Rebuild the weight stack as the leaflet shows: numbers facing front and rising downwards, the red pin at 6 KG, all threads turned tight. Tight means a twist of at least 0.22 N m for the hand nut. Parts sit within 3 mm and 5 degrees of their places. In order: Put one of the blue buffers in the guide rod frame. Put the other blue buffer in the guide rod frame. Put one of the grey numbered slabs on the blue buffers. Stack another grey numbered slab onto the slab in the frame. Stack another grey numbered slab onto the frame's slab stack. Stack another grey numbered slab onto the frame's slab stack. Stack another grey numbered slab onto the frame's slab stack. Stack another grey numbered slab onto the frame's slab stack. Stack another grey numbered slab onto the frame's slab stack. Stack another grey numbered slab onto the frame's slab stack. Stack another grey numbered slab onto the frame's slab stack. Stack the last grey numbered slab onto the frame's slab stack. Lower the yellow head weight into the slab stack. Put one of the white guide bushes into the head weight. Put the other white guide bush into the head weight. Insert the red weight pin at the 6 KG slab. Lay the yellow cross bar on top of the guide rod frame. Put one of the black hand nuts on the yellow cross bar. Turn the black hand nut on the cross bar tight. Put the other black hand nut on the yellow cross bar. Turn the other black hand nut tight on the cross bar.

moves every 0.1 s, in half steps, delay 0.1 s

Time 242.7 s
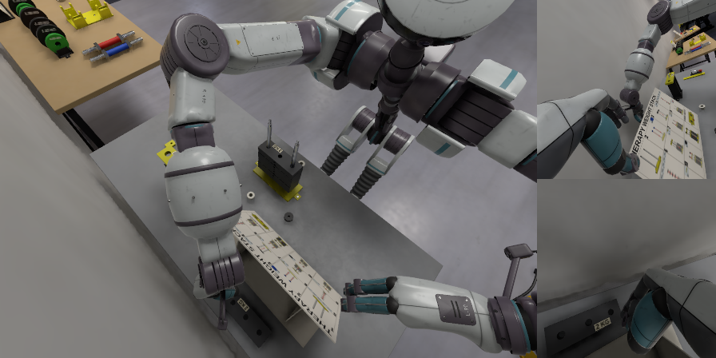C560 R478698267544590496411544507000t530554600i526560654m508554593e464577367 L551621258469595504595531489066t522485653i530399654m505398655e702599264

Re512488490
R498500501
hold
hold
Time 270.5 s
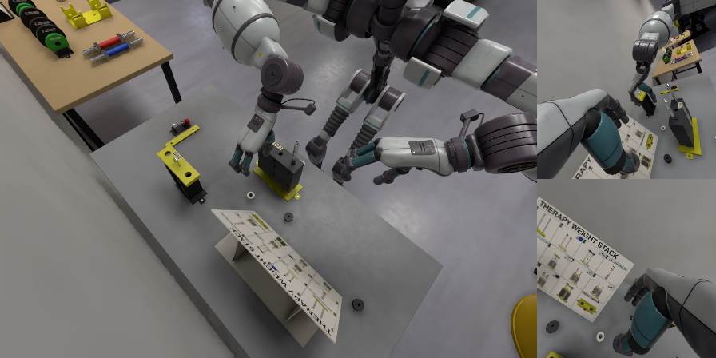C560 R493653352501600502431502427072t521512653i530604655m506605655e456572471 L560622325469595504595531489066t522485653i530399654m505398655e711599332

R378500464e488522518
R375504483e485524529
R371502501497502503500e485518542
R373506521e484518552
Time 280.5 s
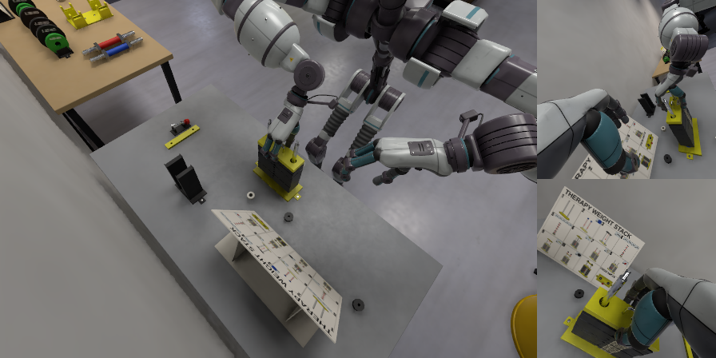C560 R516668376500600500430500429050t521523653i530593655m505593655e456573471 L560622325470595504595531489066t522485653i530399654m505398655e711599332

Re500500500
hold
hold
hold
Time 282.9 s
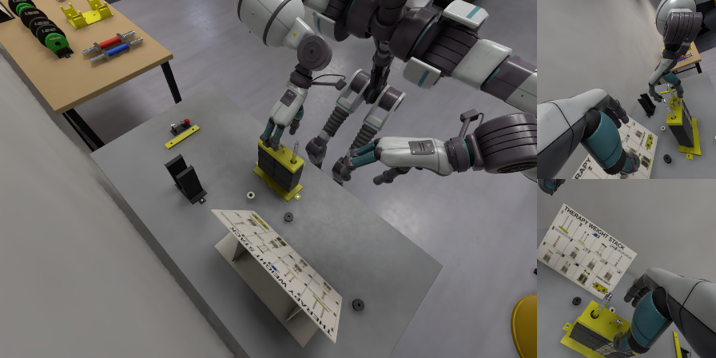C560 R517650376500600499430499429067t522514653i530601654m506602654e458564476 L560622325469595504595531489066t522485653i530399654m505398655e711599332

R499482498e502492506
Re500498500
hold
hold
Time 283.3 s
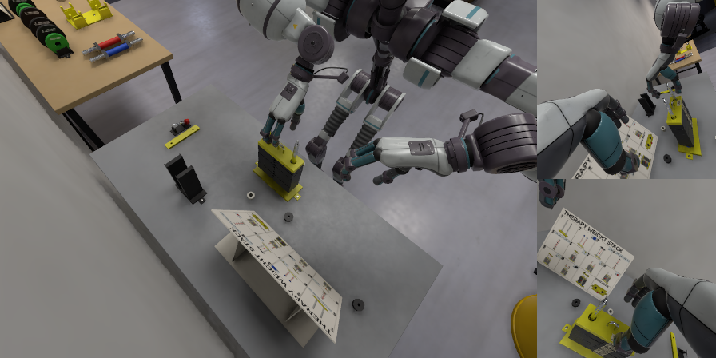C560 R517646376500600500430500429067t522514653i530601654m506602654e459561478 L560621325469595504595531489066t522485653i530399654m505398655e711599332

hold
hold
R498500499
hold
hold
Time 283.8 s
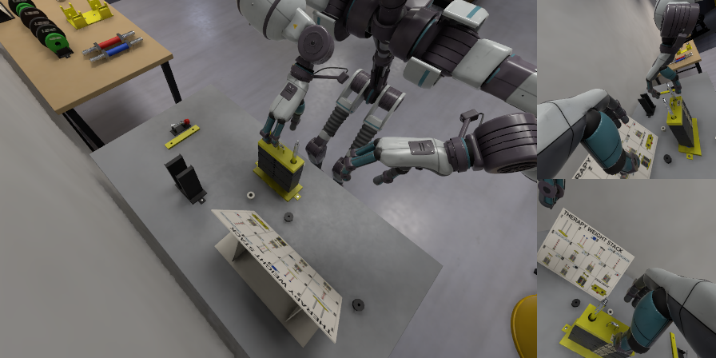C560 R516646376500600500430500429067t522514653i530601654m506602654e459561478 L560622325469595504595531489066t522485653i530399654m505398655e711599332

hold
Rt500499500i500501501
Rt500493501i501508502m501504501
Rt500483501i502514502m501514501
R500502500t500477499i503522499m502523500
Rt500480497i503519497m503523499
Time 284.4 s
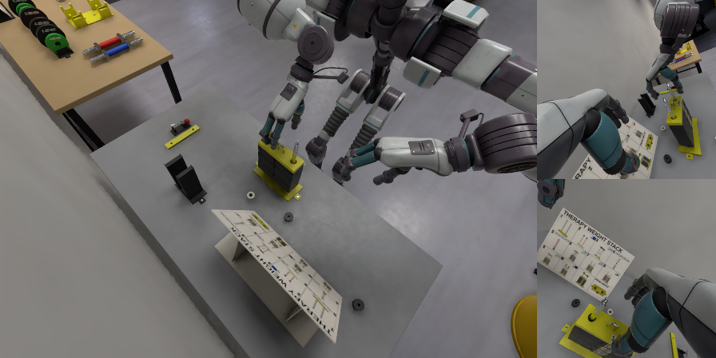C560 R516646376500600500430500429090t521502654i531614656m506611656e459561478 L560622325469595504595531489066t522485653i530399654m505398655e711599332

R500500500t500488498
Ri501505499
Ri500502500m500502500
hold
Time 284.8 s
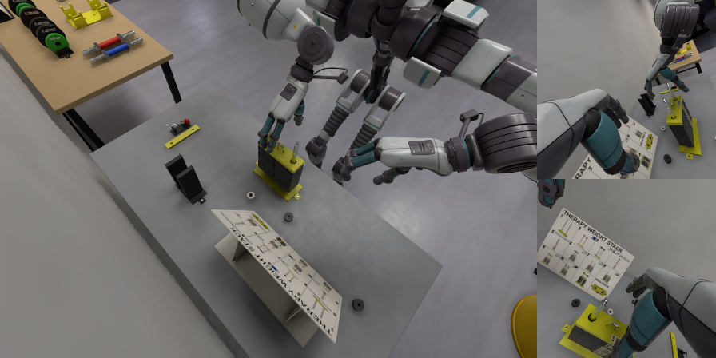C560 R516646376500600500430500429119t521486652i534630653m509630654e459561478 L560622325469595504595531489066t522485653i530399654m505398655e711599332

hold
R500494508500484500500t500506502i500498501m500498500
R501490518500466500500t500509501i500495501m500495500
R504490536500450500500t500512501i500492501m500492500e478520585
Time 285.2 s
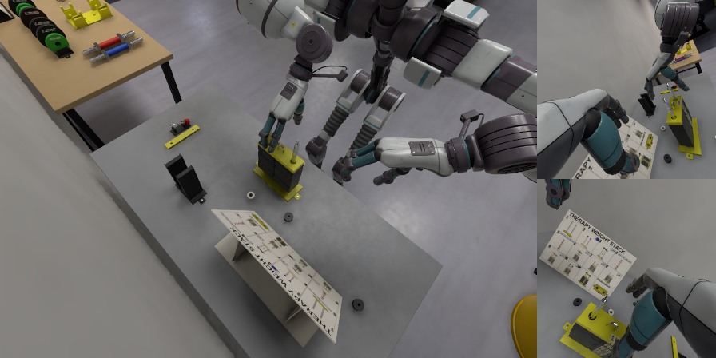C560 R516645376500600500436500423119t521489653i534629654m509629655e458562480 L560622325469595504595531489066t522485653i530399654m505398655e711599332

R510496551499438498500t500511500i500491500m500490500e477530604
R517504560499432498500t500510500i500490500m500489500e479538610
R525514559501430498500t500510500i500490500m500489500e482542599
R533524551501428498500t500511500i500490500m500489500e486546577
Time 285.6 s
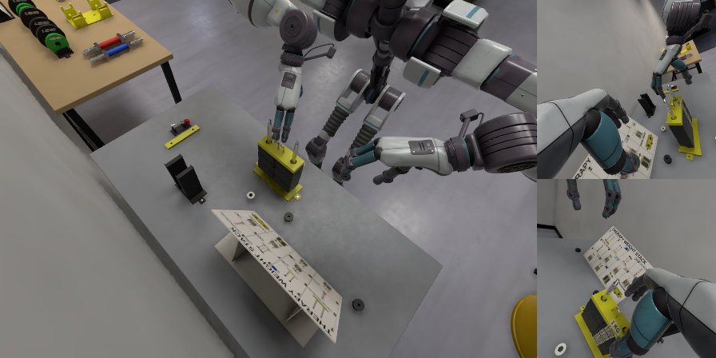C560 R519645387499600500476500403092t522504653i534616655m509616654e453567499 L560621325469595504594531489066t522485653i530399654m505398655e711599332

R541534542499428498500t500511500i500490500m500489500e490544553
R550548530499430498500t500511500i500489500m500489500e489540520
R555562518501434498500t500509500i500489500m500489500e489534484
R552586502501446498500t500507500i500489500m500489500e487540454
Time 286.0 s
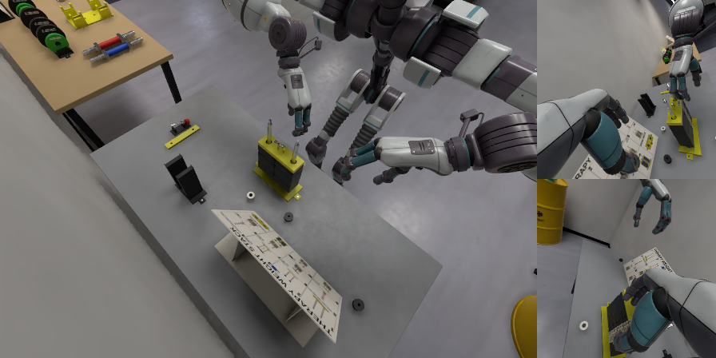C560 R529653396499600500528500404065t522517653i534602655m509602655e451576510 L560621325469595504594531489066t522485653i530399654m505398655e711599332

R546606487501460498500t500501500i500498500m500498500
R531618479502478499500t501514498i499493499m500493498
R516622475t500499500i500498500m500498500e488574437 Le500500500
R499616475t500501500m500498500e493574452
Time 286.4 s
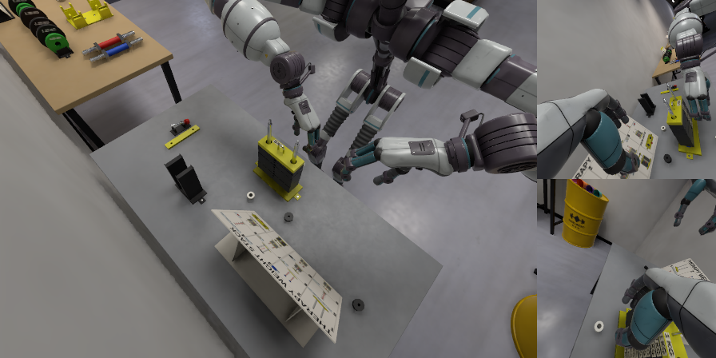C560 R537676393499600501551501414047t522527653i533594654m509594654e448587497 L560622325469595504595531489066t522485653i530399654m505398655e711599332

R491606482498500499500t499495500e496572470
R486582487t500499500e496556487
R487558491
R492528494
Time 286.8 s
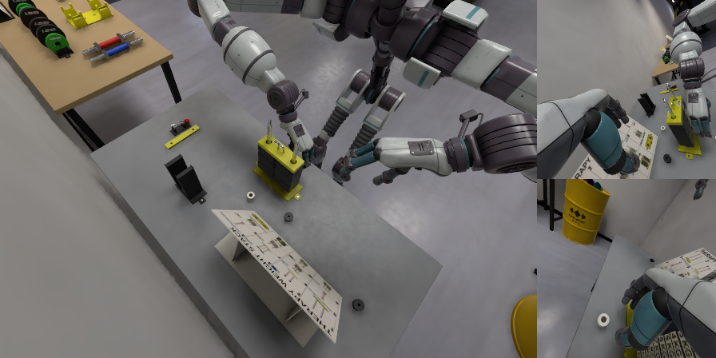C560 R535696389500600501551500414050t522523653i534594655m509593654e447601489 L560622325470595504595531489066t522485653i530399654m505398655e711599332

hold
hold
hold
hold
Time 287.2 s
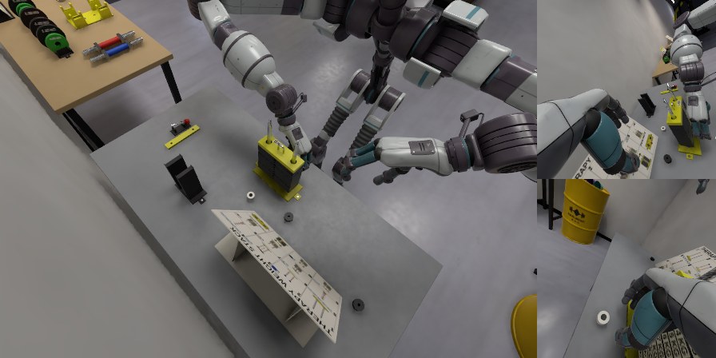C560 R535699388500600500551500414050t522523653i534594655m509593654e447603489 L560621325469595504595531489066t522485653i530399654m505398655e711599332

R518508512
R535520521
R537534521
R527544515
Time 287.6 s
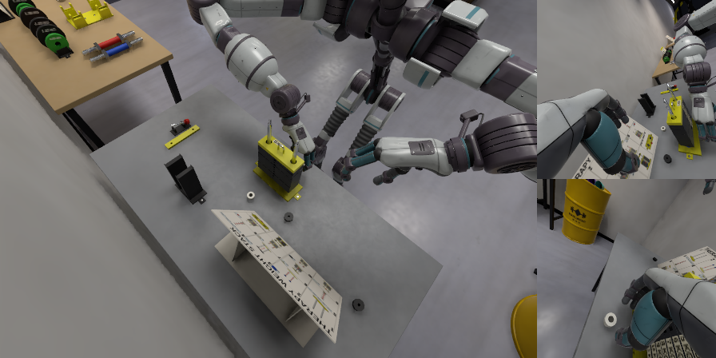C560 R539701391500600500551500414050t522523653i534594655m509593654e447607488 L560622325469595504595531489066t522485653i530399654m505398655e711599332

R513544509
R505538503e502524493
R501528502e504514493
R500520500e501512498
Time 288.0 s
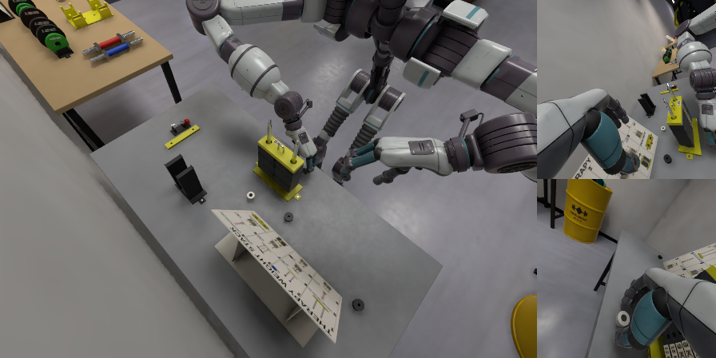C560 R542710393500600500551500414050t522523653i534594655m509593654e447615487 L560621325469595504595531489066t522485653i530399654m505398655e711599332

R501514502e501514502
hold
hold
Rt500501500i500498500m500499500
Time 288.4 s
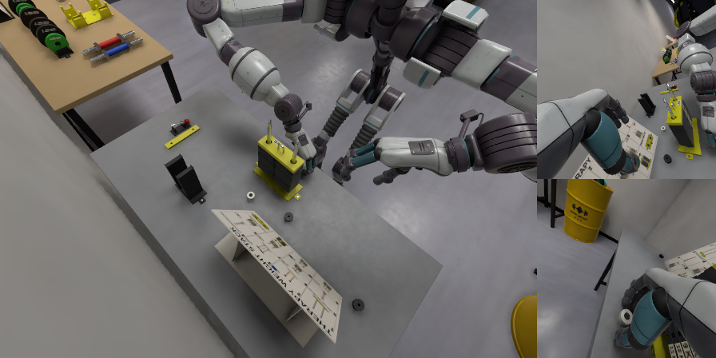C560 R542712393500600500551500414050t522523653i534594655m509593654e447617487 L560621325469595504595531489066t522485653i530399654m505398655e711599332

Rt500505500i500494500m500496500
hold
Rt500504500i500494500m500496500
Rt500503500i500494500m500496500
Rt500503500i500494500m500496500
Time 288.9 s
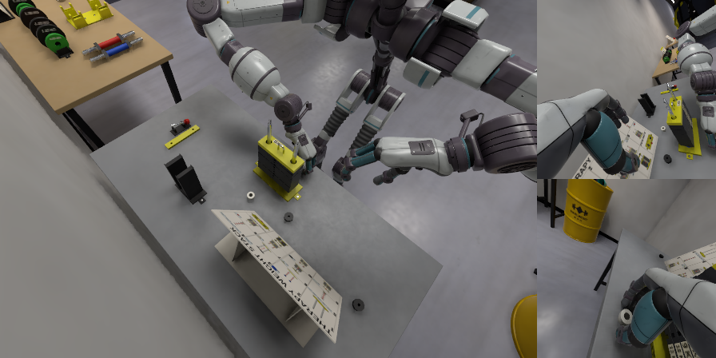C560 R542712393500600500551500414041t522528653i534587655m509589654e447617487 L560622325469595504595531489066t522485653i530399654m505398655e711599332

Rt500504500i500494500m500496500
Rt499504500i500494500m500496500
Rt499504500i500494500m500496500
Rt500504500i500494500m500496500
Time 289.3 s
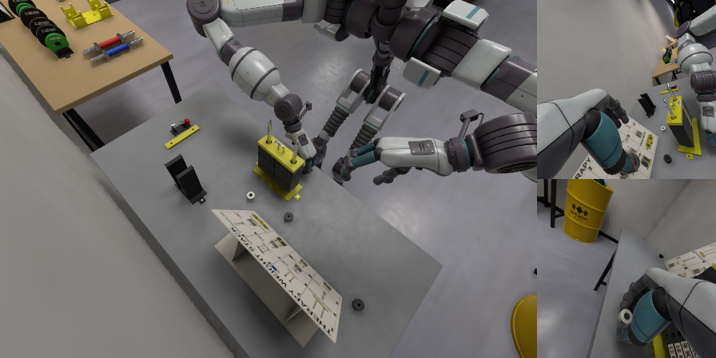C560 R542712393500600500551500414030t522531653i534580655m509584654e447617487 L560622325469595504595531489066t522485653i530399654m505398655e711599332

Rt500504500i500494500m500496500
Rt500504500i500494499m500496500
Rt500499500i500499499m500496500
Rt500503499i500497499m501500500
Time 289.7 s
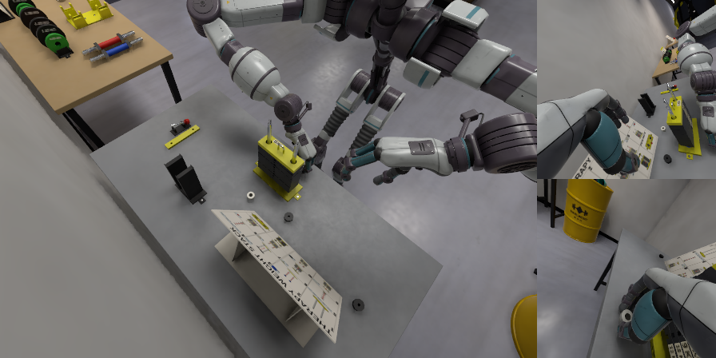C560 R542712393500600500551500414022t521535653i534574655m509580654e447617487 L560622325469595504595531489066t522485653i530399654m505398655e711599332

Rt501508498i499496499m500499499
Rt501511498i499495499m500498499
R500496500t501509498
R500476500i499494498
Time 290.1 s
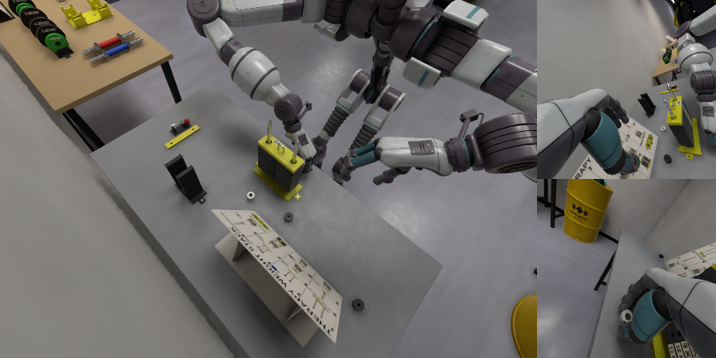C560 R542712393500600500551500414020t521536653i534573655m509579654e447617487 L560622325469595504595531489066t522485653i530399654m505398655e711599332

R500454500t501508498m500496498
R502446499
R502454499
R500474500
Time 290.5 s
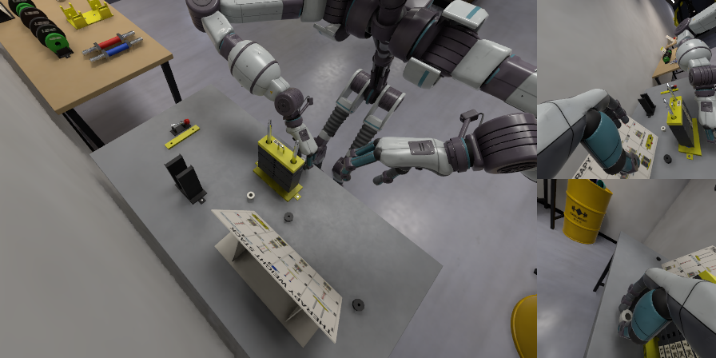C560 R542704393500600500551500414020t521536653i534573655m509579654e447612488 L560621325469595504595531489066t522485653i530399654m505398655e711599332

hold
R500500500
hold
R500496500
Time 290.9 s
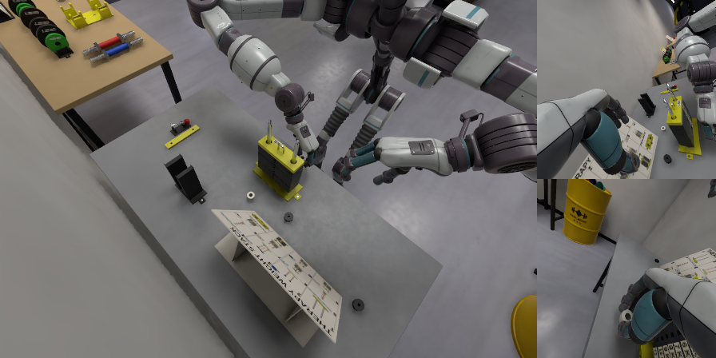C560 R542701393500600500551500414020t521536653i534572655m509579654e447610488 L560622325469595504595531489066t522485653i530399654m505398655e711599332

R499474496e501468496
R495448491e501448498
R494422485t502510498
R490404480
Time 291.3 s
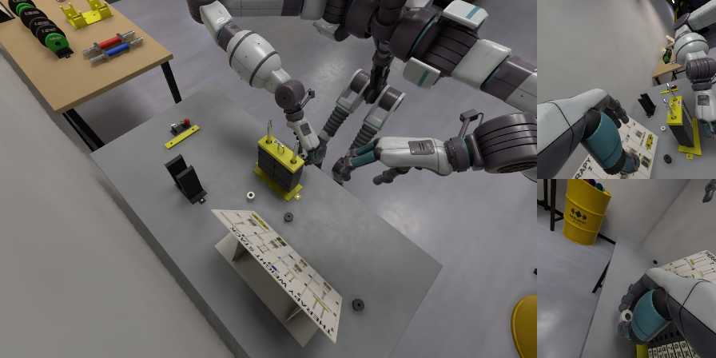C560 R541696392500600500551500414020t521536653i534572655m509579654e447604488 L560621325469595504595531489066t522485653i530399654m505398655e711599332

R487390475500502500500e510414506
R484386471502506499500t502511497i499494498m499496499e512414507 Le500500500
R483388469502510499500t502512497m499495499e514424506
R484390467500512500500i498493498e514434506
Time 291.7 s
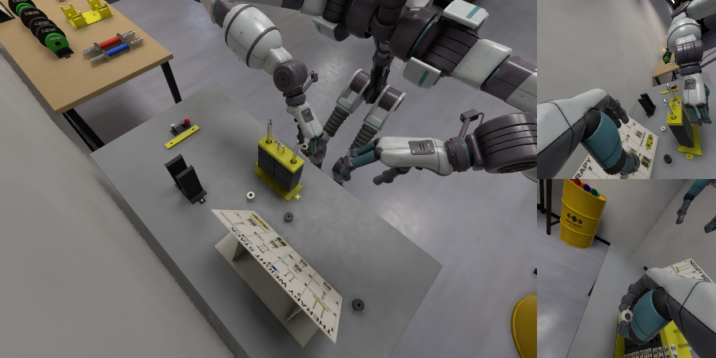C560 R539673387500600500549500413020t522536653i534573655m509579654e449587490 L560621325469595504595531489066t522485653i530399654m505398655e711599332

R481388464500514500500e516434506
R478392460500518500500t501511497e517442501
R477396455500520500500e517448495
R474402451500520500500e520446490
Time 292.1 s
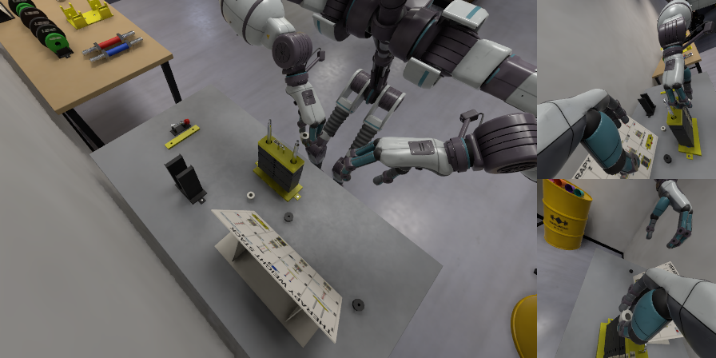C560 R535649380500600500539500408019t522536653i534573655m508579654e452573491 L560622325469595504595531489066t522485653i530399654m505398655e711599332

R473424449500516500500
R474450453500512500500
R479482462
R485504475
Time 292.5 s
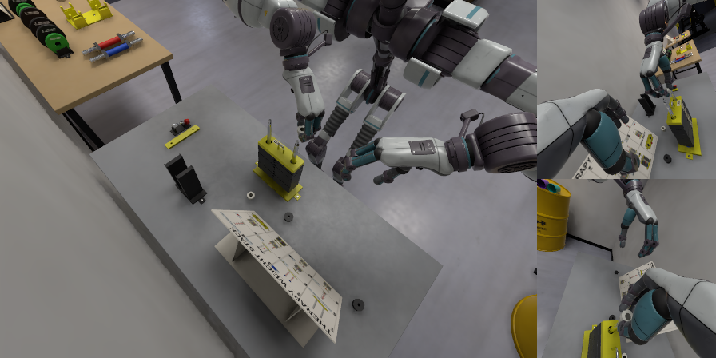C560 R529633369500600501528501404019t522536653i534573655m508579654e455565488 L561622325469595504595531489066t522485653i530399654m505398655e711599332

R493512490
hold
hold
R500500500
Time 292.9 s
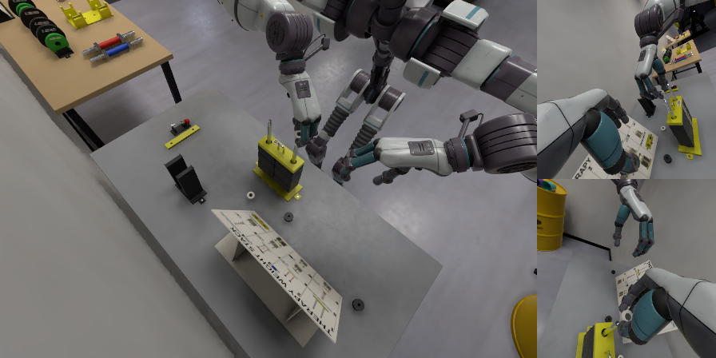C560 R527634366500600501527501404019t522536653i534573655m508579654e455566486 L560622325469595504595531489066t522485653i530399654m505398655e711599332

hold
hold
hold
hold
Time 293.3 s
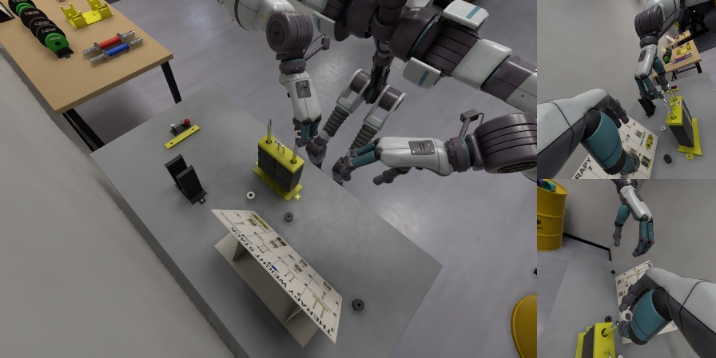C560 R527634366500600500527500404019t522536653i534573655m508579654e455566486 L560622325469595504595531489066t522485653i530399654m505398655e711599332

R502514501
R502528501e499504496
R500532500
R500524500
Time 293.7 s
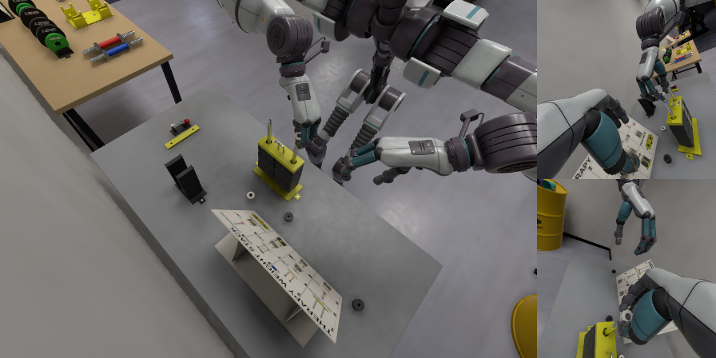C560 R528637366500600501527500404019t522536653i534573655m508579654e455567485 L560622325469595504595531489066t522485653i530399654m505398655e711599332

R500520500
R500516500
R500510500
hold
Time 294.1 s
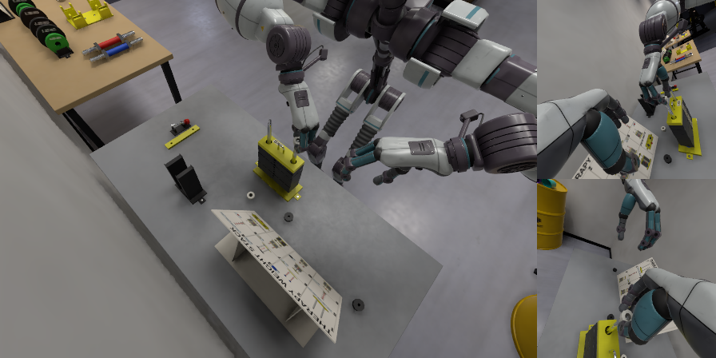C560 R528641366500600500527500404019t522536653i534573655m508579654e454569484 L560621325469595504595531489066t522485653i530399654m505398655e711599332

hold
Rt500511498m500495498
hold
hold
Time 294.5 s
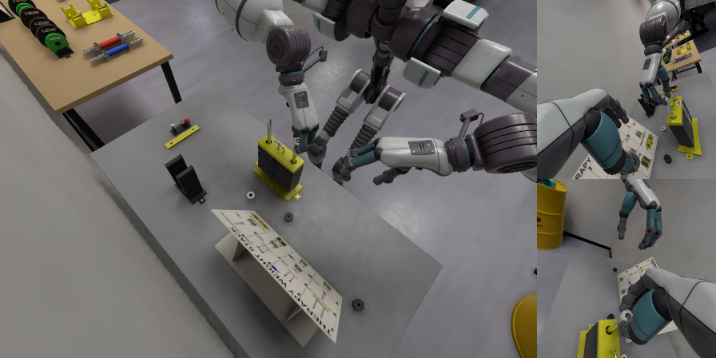C560 R528642366500600500527500404019t521536653i534572655m509578654e454569484 L560621325469595504595531489066t522485653i530399654m505398655e711599332

R500522500
R500544500
R500558500t501511497i499495498m500496498e495520489
R500560500t501508498i500496499m500497499
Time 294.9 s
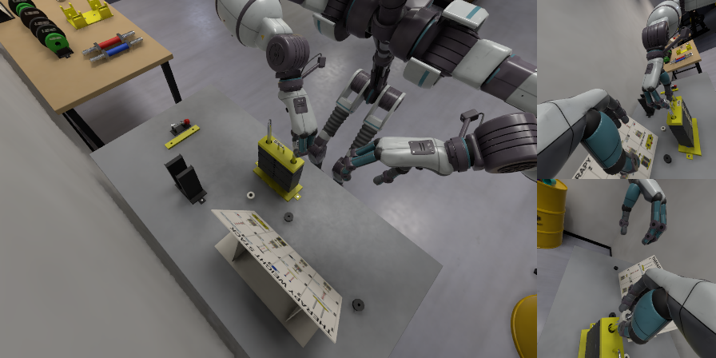C560 R528648366500600500527500404019t520536653i533572655m509578654e454571483 L560622325469595504595531489066t522485653i530399654m505398655e711599332

R500556500
R500548500
R500538500
R500530500e500510492
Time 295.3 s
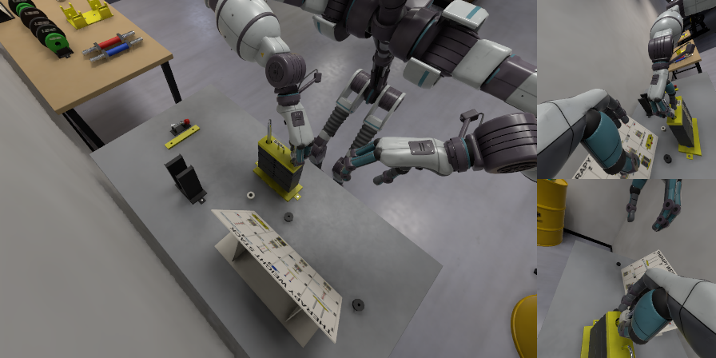C560 R528659366500600501527501404020t520536653i534572655m509579654e452577481 L560621325469595504595531489066t522485653i530399654m505398655e711599332

R500524500
R502518499
R500510500
hold
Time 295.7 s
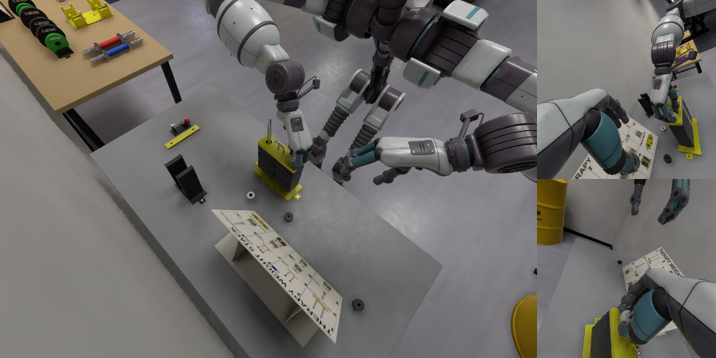C560 R528664366500600500527500404020t520536653i534572655m509579654e452579480 L560621325469595504595531489066t522485653i530399654m505398655e711599332

hold
hold
Rt501504499i499498499m500498499
Rt500499500i500501500m500499500
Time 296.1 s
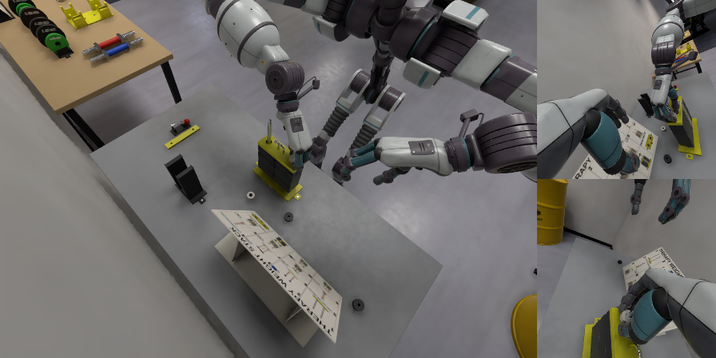C560 R528664366500600500527500404019t520536653i534572655m509579654e452579480 L560621325469595504595531489066t522485653i530399654m505398655e711599332

Rm500501500
Ri500501500
Rt500499500i500501500m500502500
Ri500501500
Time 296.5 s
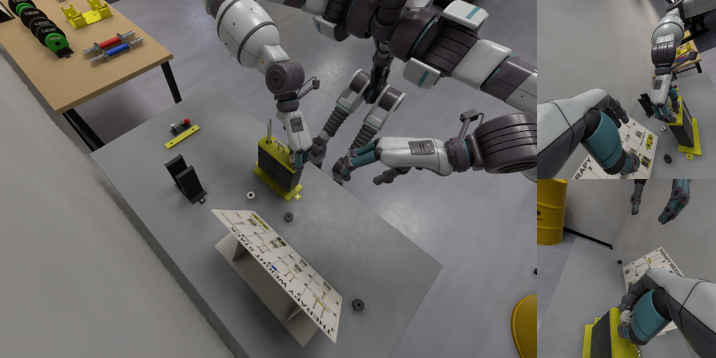C560 R528664366500600500527500404023t520534653i534573655m509580654e452579480 L560622325469595504595531489066t522485653i530399654m505398655e711599332

Rt500495500i500505500m500505500
Rt501493500i500511500m500508500
Rt501491500i500516500m500510500
Rt501495500m500506500
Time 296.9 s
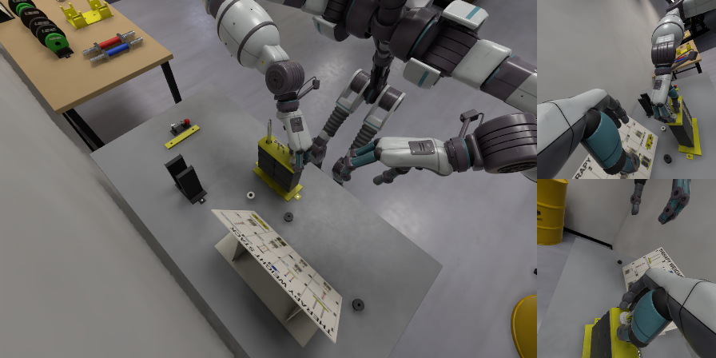C560 R528664366500600500527500404036t521528653i534581655m509587654e452579480 L560622325469595504595531489066t522485653i530399654m505398655e711599332

Rt500498500i499506500m500502500
hold
R500488500t500501500
R500468500
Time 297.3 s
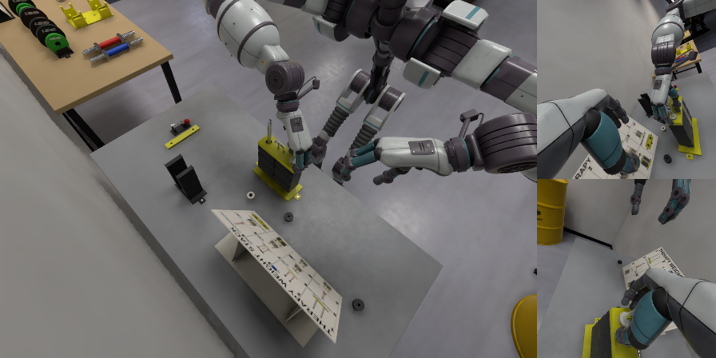C560 R528664366500600500527500404045t521525653i533590655m509591655e452579480 L560622325469595504595531489066t522485653i530399654m505398655e711599332

R500444500
R500422500e511454516
R502412499
R502414499
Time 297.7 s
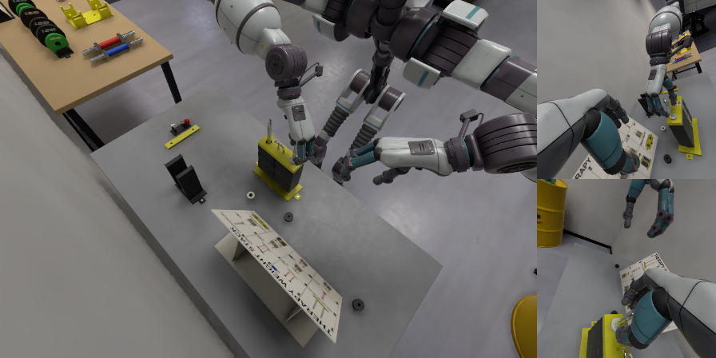C560 R527650366500600500527500404045t521526653i533590655m509591655e453574482 L560621325469595504595531489066t522485653i530399654m505398655e711599332

R501432502
R500448500e509472510
R500470500e507480504
R499486498e502492501
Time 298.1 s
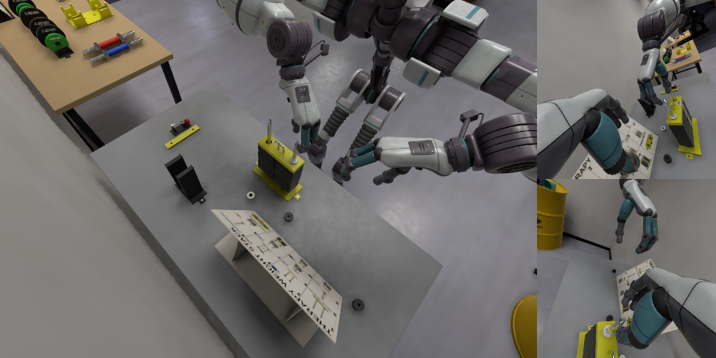C560 R528637366500600500527500404045t521526653i533590655m509591655e455567485 L560622325469595504595531489066t522485653i530399654m505398655e711599332

hold
hold
hold
R489504497t500497500i500503500m500503500
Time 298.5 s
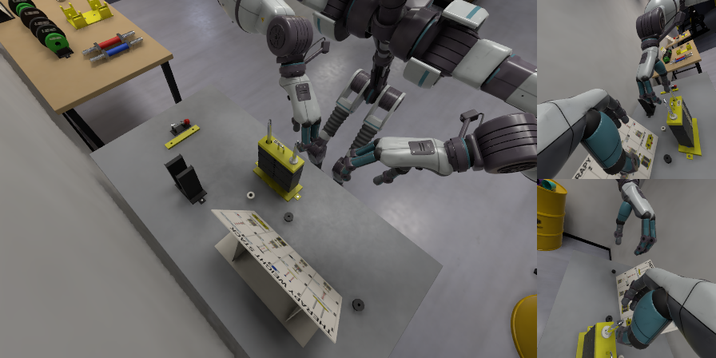C560 R528636366500600500527500404045t521526653i533590655m509591655e455566485 L560622325469595504595531489066t522485653i530399654m505398655e711599332

R477510492
R460530484m500502500
R447552480500496500500
R433572475500488500500e483554499
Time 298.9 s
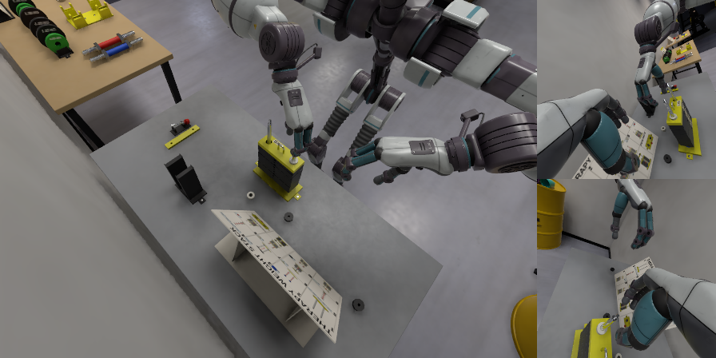C560 R522640363500600500528500404050t521523653i533593655m509593655e454569485 L561621325469595504595531489066t522485653i530399654m505398655e711599332

R425584471500480500500e482564495
R423590472500476500500e481574493
R426592473501476502500e484576488
R430594474499476502500e487582485
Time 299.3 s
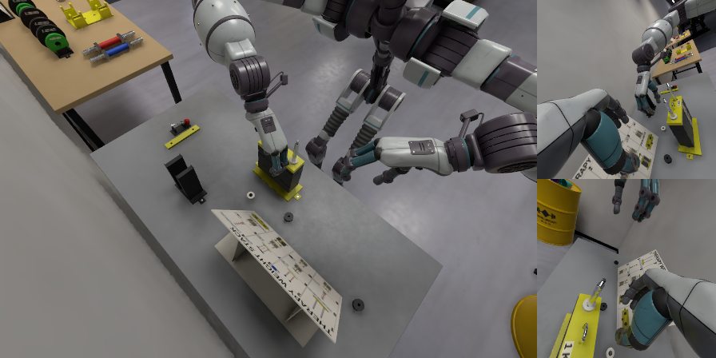C560 R506658357500600501542501409050t521523653i533593655m509593655e450582484 L560621325469595504595531489066t522485653i530399654m505398655e711599332

R432594473498474501500e491584482
R435598475500474500500e495584476
R437600476501474502500e500580471
R448598479501474502500e504576470
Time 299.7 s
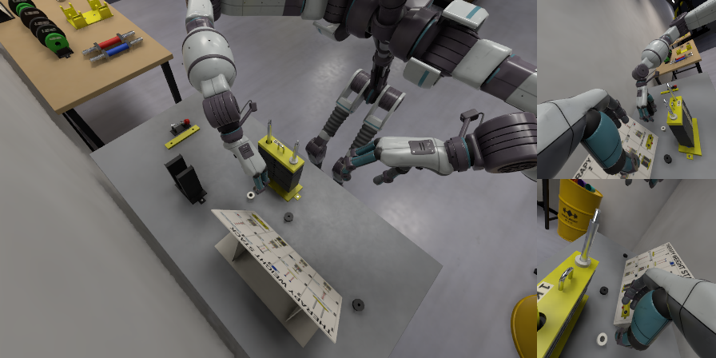C560 R492679352500600501559501419050t521523653i533593655m509593655e448600480 L560621325469595504595531489066t522485653i530399654m505398655e711599332

R460590484498476501500e506568476
R476570490498482501500
R487552497501488502500
R496526499
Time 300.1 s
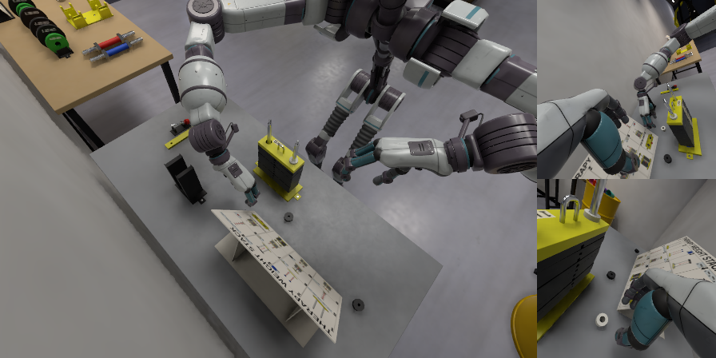C560 R484697349501600500571500429050t521523653i533593655m509593655e449615474 L560622325469595504595531489066t522485653i530399654m505398655e711599332

hold
hold
hold
hold
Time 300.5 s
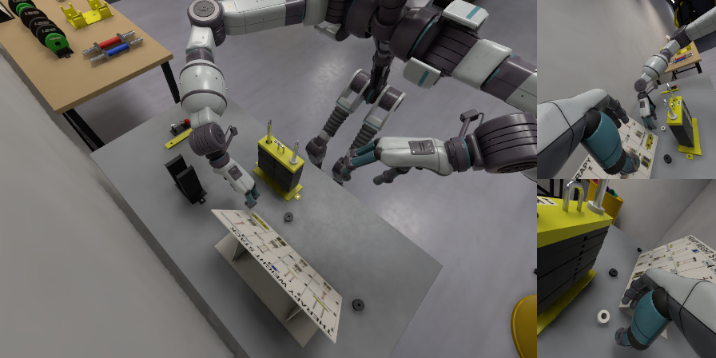C560 R484699349500600500572500430050t521523653i533593655m509593655e450618473 L560621325469595504595531489066t522485653i530399654m505398655e711599332

R516508514
R531520529
R531534529e497506518
R522542521e498510509
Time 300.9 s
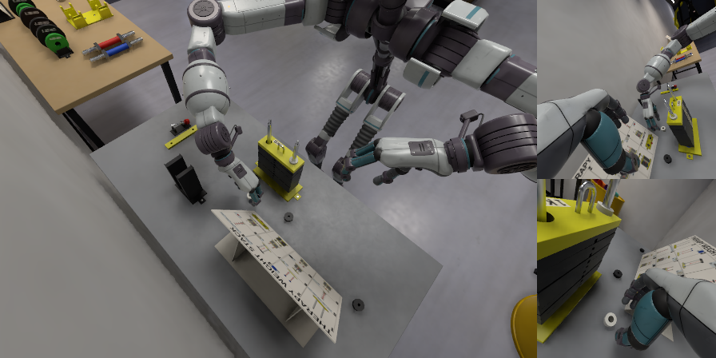C560 R488702352500600501571501430050t521523653i533593655m509593655e449618475 L560622325469595504595531489066t522485653i530399654m505398655e711599332

R513542511e501516502
R505540505e502520499
R500528500e503516495
R501524502e502514499
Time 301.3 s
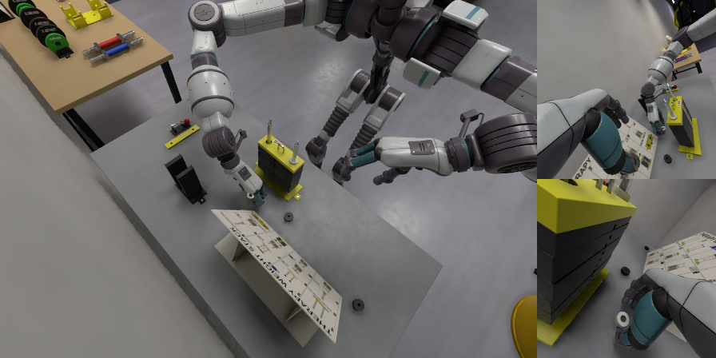C560 R491710354500600501571501430050t521523653i533593655m509593655e449621476 L560621325469595504595531489066t522485653i530399654m505398655e711599332

R498512501e501508498
hold
hold
Rt500503500i500497500m500498500
Rt500506500i500494500m500495500
